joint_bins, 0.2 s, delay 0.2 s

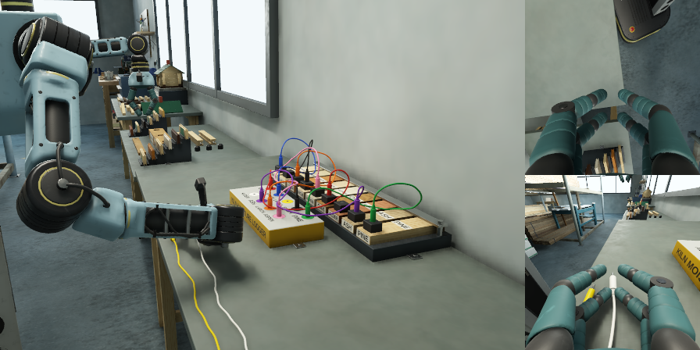R joints -24 35 6 96 112 -82 -14, 312 -209 47, 10 96 -27, 100 -10 0, 14, tips 19 -15 131, 19 15 131, -19 10 130, -19 -8 130. L joints 87 76 -82 102 95 -95 2, 443 368 228, -4 -8 -100, -91 42 0, 14, tips 19 15 131, 19 -15 131, -19 -15 131, -19 15 131. Torso joints 737. Base. Camera -104 -1101 419, 56 79 -27, 81 -58 -2

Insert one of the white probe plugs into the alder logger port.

134 159 137 169 108 134 185 32 128 128 128 128 128 128 128 128 128 128 128 128 128 128 128 128 128 128 128 31 128 128 128 128 128 128 128 128 128 128 128 128 128 128 128 128
